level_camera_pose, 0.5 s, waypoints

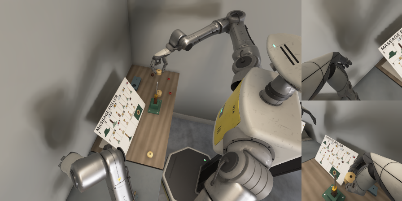R 79 662 742, 1 93 -36, -100 0 -4, 28, tips 15 28 134, 26 72 135, 7 72 135, -11 46 60. L -242 642 145, 0 100 0, 92 0 -40, 104, tips 9 10 133, 25 -112 135, 7 -113 135, -11 -113 131. Base. Camera 982, 3 80 60, 100 -4 0
R520665435501593464400500496028t500500500i500500500m500500500r500500500 L439661286500600500592500460104t500500500i500500500m500500500r500500500 B500500500

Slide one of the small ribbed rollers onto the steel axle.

R517666429504593464401500488013t500511498i499493498m500495498r500499500 L439660286
